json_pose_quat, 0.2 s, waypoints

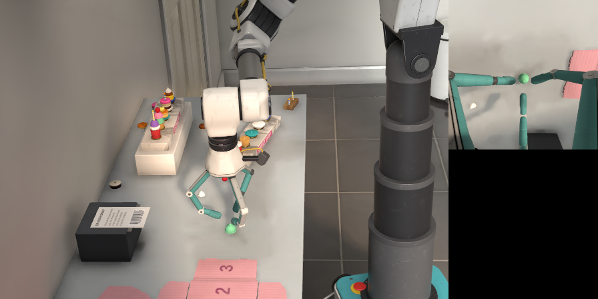R 439 102 14, 0 0 -100, 70 71 0, 35, tips 0 -24 167, 21 12 167, -21 12 167. Base. Camera 589 1445 964, -10 -87 -49, -99 15 -8
{"arm": {"position": [0.439, 0.102, 0.014], "rotation": [0.001, 0.380, 0.925, -0.002], "gripper": 0.035, "thumb": [0.000, -0.024, 0.167], "index": [0.021, 0.012, 0.167], "middle": [-0.021, 0.012, 0.167]}, "base": [0.000, 0.000, 0.000]}

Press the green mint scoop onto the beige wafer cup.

{"arm": {"position": [0.439, 0.103, 0.013], "rotation": [0.002, 0.382, 0.924, -0.001], "middle": [-0.020, 0.012, 0.167]}}
